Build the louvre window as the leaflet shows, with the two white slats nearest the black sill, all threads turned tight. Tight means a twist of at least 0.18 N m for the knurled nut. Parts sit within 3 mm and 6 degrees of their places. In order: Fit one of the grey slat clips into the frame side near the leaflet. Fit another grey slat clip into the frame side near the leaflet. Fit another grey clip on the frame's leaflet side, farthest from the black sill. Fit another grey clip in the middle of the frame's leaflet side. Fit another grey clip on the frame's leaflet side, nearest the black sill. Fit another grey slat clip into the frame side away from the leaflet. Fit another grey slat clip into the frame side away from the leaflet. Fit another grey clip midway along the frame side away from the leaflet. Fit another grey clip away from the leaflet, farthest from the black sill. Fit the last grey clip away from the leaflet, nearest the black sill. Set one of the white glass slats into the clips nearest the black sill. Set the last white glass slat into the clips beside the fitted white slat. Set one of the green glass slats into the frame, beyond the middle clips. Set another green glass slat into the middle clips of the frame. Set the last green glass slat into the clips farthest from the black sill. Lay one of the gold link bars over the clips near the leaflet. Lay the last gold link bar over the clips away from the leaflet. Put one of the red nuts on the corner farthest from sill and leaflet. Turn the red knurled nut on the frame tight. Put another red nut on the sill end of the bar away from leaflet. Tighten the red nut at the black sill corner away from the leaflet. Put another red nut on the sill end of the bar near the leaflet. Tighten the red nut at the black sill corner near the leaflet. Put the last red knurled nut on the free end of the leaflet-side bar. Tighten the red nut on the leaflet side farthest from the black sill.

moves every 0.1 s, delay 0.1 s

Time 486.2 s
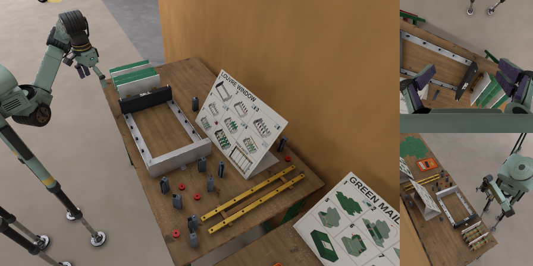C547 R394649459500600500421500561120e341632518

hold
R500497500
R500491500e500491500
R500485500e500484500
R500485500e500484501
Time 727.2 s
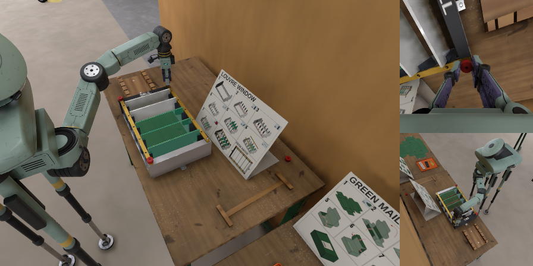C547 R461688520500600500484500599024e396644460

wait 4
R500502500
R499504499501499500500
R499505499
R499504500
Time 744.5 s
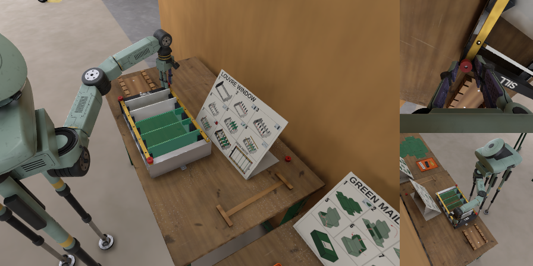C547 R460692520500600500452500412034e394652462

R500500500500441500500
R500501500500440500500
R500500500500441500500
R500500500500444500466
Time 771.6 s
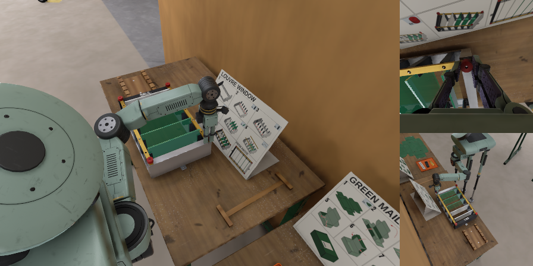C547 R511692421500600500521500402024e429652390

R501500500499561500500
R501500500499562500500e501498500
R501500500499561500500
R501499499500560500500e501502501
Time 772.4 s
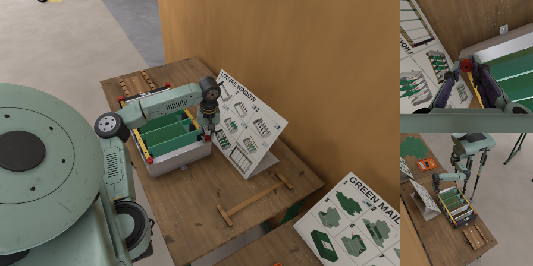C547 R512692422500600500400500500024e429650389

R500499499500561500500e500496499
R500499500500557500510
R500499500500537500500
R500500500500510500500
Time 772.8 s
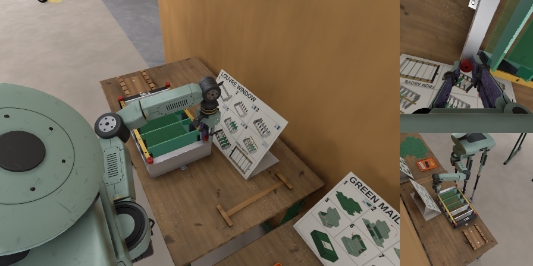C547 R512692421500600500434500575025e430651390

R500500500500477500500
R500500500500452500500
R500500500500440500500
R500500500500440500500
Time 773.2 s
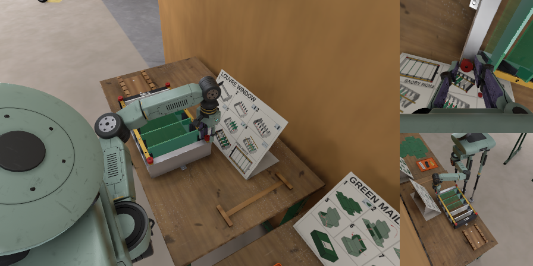C547 R512692421500600500419500559034e429650389

R500500500500440500500e499484494
R499500500500439500500
R500499500500439500500
R500500500500439500500e499491496
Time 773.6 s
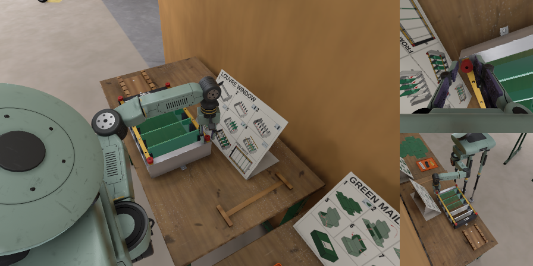C547 R512692421500600500403500475034e429643387

R500500500500438500500e499498499
R500500500500438499500e498499499
R500500500500439500500e499502500
R500500500500439500500
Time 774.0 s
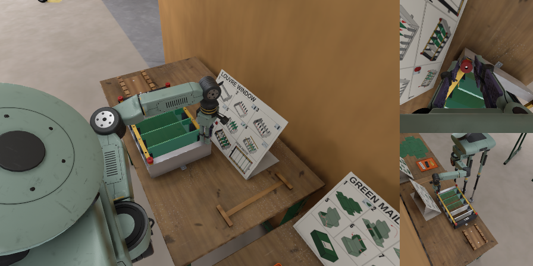C547 R512692421500600500457500410034e429641386

R500500500500439500500e499503501
R500499500500439500500
R500500500500439500500e500500500
R500500500500438500500e499501500
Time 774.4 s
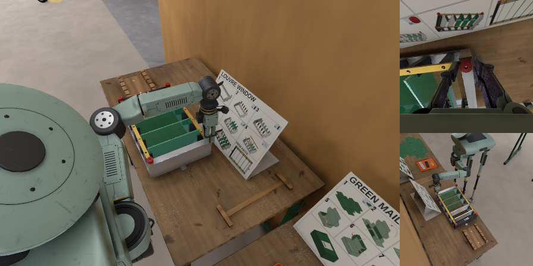C547 R512692421500600500543500410034e429641386

R500500500500439500500e500499500
R500500500500439500500e500501501
R500500500500440500500
R500501500500440500500e501503501
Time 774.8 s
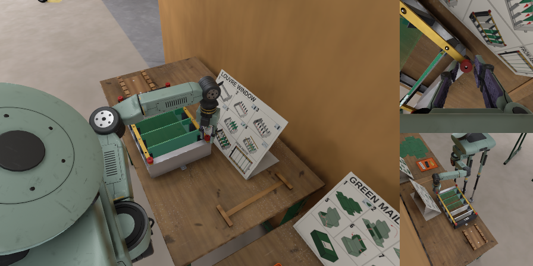C547 R512692421500600500597500477034e429641386

R500500500500439500500e502501501
R500500500500439500500e501504502
R500499500500440500500e501501501
R500500500500439500500
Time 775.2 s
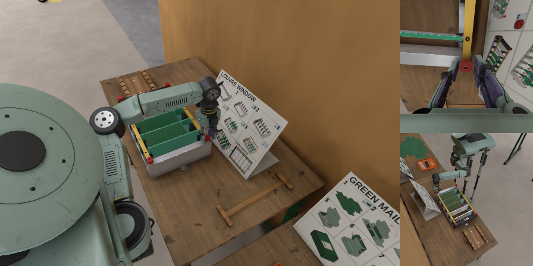C547 R512692421500600501579500561034e429641386

R500500500500438500500e501496499
R500500500500442500466e500499500
R500500500499465500500
R500500500
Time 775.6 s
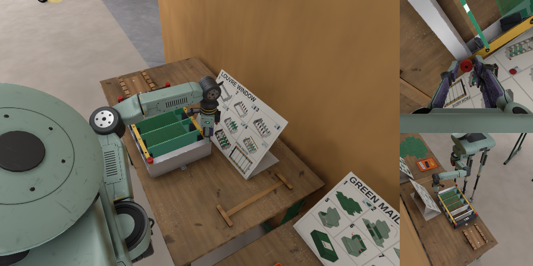C547 R512692421500600500505500600032e429640386

R500500500500499500500
hold
hold
R500500500500525500500
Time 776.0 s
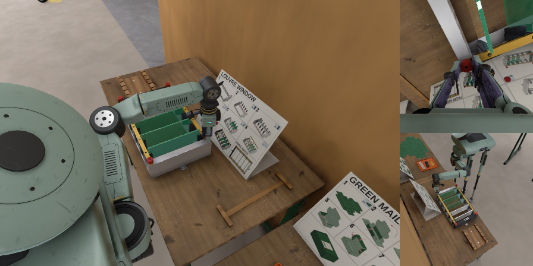C547 R512692421500600500494500600024e429640386

R500500500500549500500
R500500500500559500500
R500500501500561500500
R500500501500561499500
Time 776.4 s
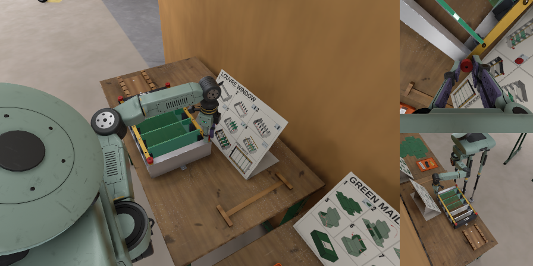C547 R512692421500600500548500588024e429644387

R500500501500562499500e501517506
R501500501500560500500
R501500501500560499500e499505501
R501500501500562499500e499498499
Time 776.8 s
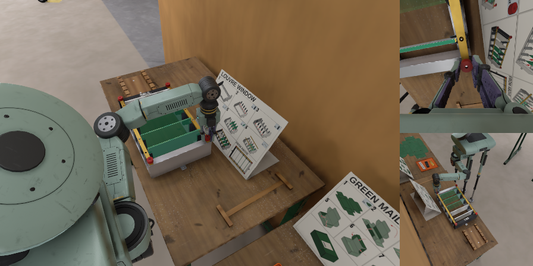C547 R511692421500600500598500519024e429650389

R501500501501560499500
R501500501500561499500e500503501
R501500501500561499500e500499500
R501500500500561499500
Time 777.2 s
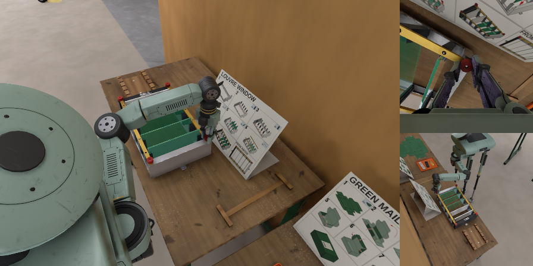C547 R511692421500600500576500436024e429650389

R501500500500562499500e500504501
R501499500500560499500e500497499
R501499500500562499500
R501499500500560499500e502500501
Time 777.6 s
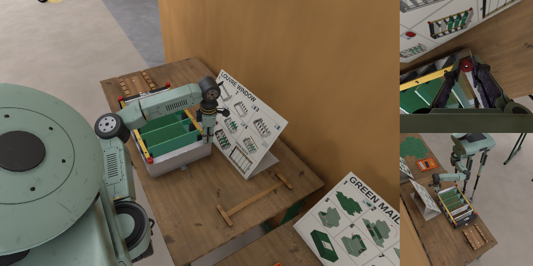C547 R511692421500600500498500400024e429650389

R501499500499560500500e501496499
R501499499499561500500
R501499499499562500500e501503501
R501499499499561500500e500496499
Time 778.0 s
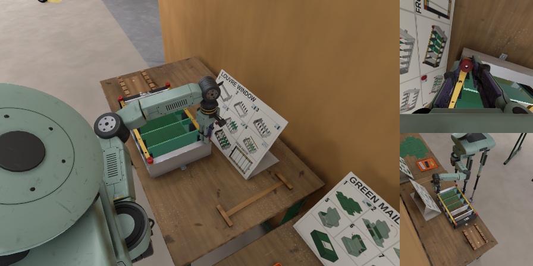C547 R511692422500600500422500438024e429651389

R501499499500560500500
R500499499500561500500e500500500
R500499499499561500500e499496498
R500499499499562500500
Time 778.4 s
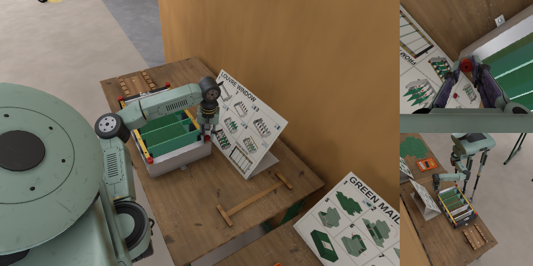C547 R512692422500600500402500521024e429651390

R500499500500557500510
R500499500500536500500
R500500500500509500500
R500500500500477500500
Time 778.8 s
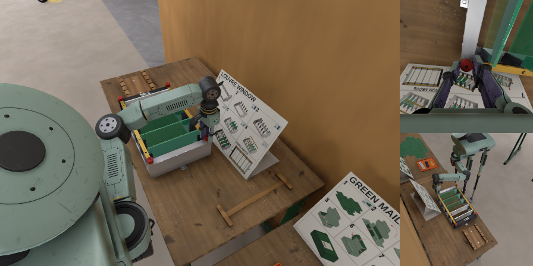C547 R512692421500600500443500582031e430652390

R499500500500452500500
R499500500500441500500
R500500500499439500500e498484494
R500500500499438500500
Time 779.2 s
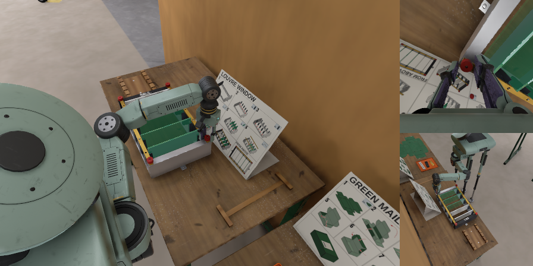C547 R512692421500600500409500541034e429649389

R500500500500439500500
R500500500500439500500
R500500500500438500500
R500499500500440500500e500496498
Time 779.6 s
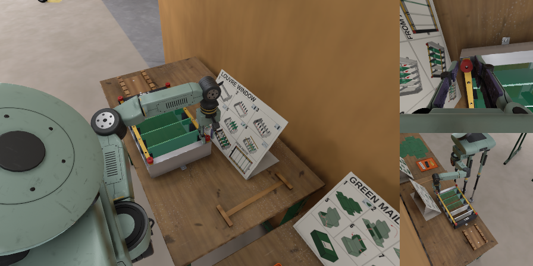C547 R512692421500600500411500453034e429642387

R500500500500438500500
R500500500500439500500e499503501
R500500500500438500500e499501501
R500500500500438500500e500501501
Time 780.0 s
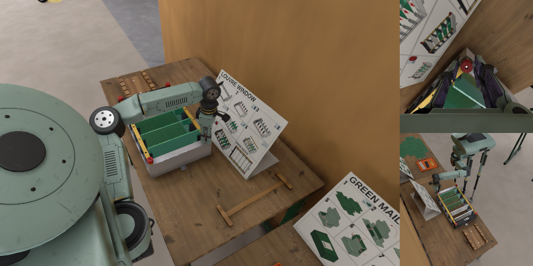C547 R512692421500600500479500402034e429641386

R500500500500444500466e500502501
R500500500500465500500
R500500500500490500500
R500500500500519500500
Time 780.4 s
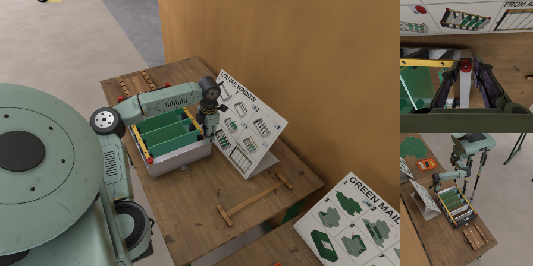C547 R512692421500600500551500414027e429641386

R500500499500541500500
R500500499500551500500
R500500499500552500500
R500500500500551500500
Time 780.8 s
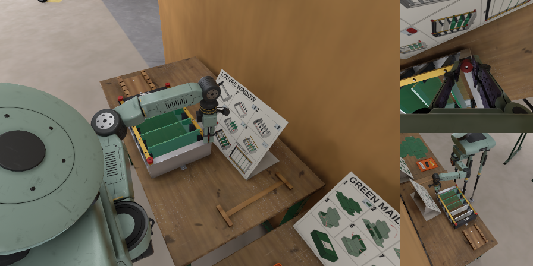C547 R512692421500600500507500400024e429645388

R500500500500552500500
R500500500500552500500
R500500500500552500500
R500500500500551500500e499499499
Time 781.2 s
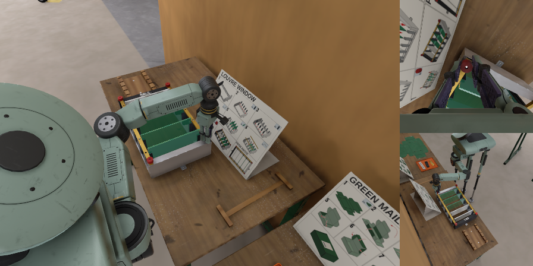C547 R512692421500600500437500422024e429650389

R500500500500552500500
R500500501500553500500e499502500
R500500501500550500500e499498499
R500500501500543500500e500493498
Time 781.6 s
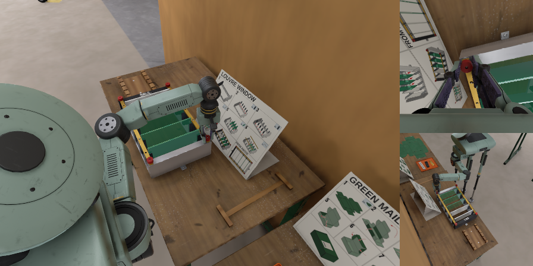C547 R512692421500600500401500486024e429651390

R500500501500536500500
R500500501500532500500
R501500501500530500500
R501500501500519500500
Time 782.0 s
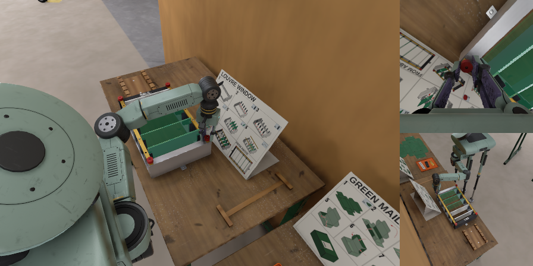C547 R512692421499600500408500540024e429650389

R501500501500508499500
hold
hold
R501499501501501500514
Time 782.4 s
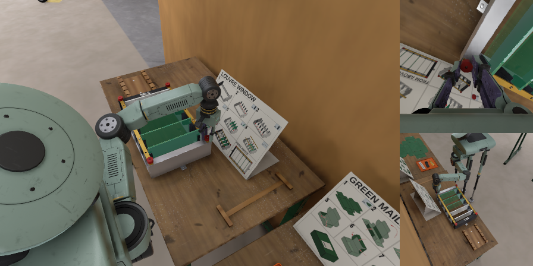C547 R512692421500600499416500555024e430652390

hold
hold
hold
hold
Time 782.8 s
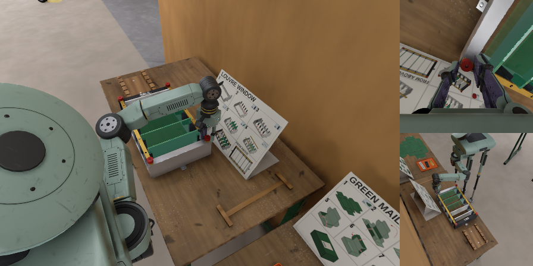C547 R512692422499600500417499556037e430651390

hold
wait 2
R500498499
R500487499
R499474498500500500532
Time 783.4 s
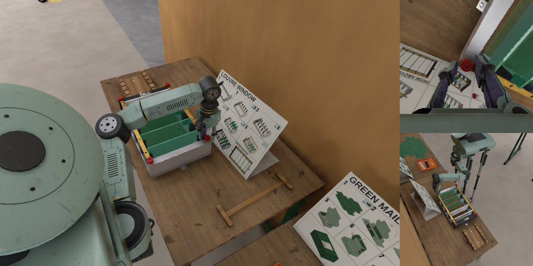C547 R512692421500600500417500556038e430651390

R494461490
R490455481
R487458474e489476487
R487466473
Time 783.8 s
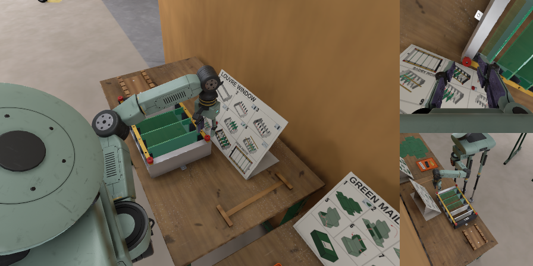C547 R510677417500600501417500556052e429644387

R490477479
R493485487
R497493493
hold
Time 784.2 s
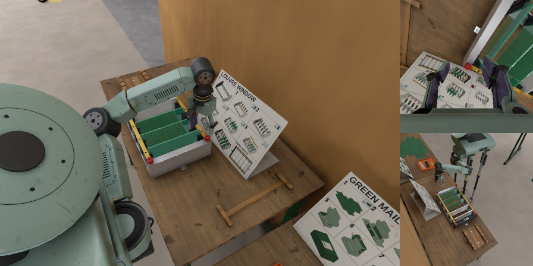C547 R505666409500600501417499556070e425638383

hold
hold
hold
hold
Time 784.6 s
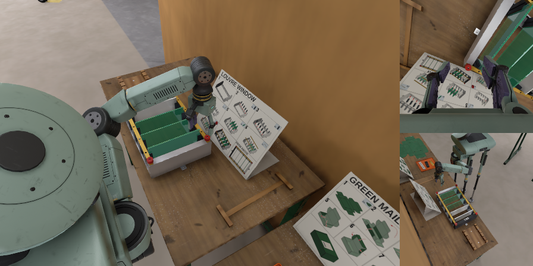C547 R505666408500600500417500556070e425638383

hold
hold
hold
hold
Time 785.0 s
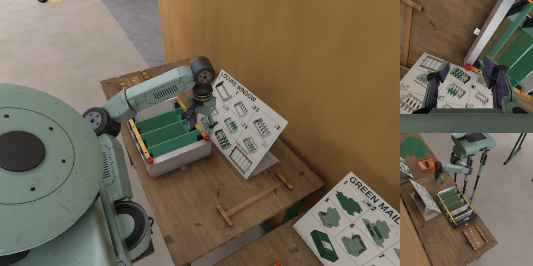C547 R505666408500600500417500556070e425638383

done
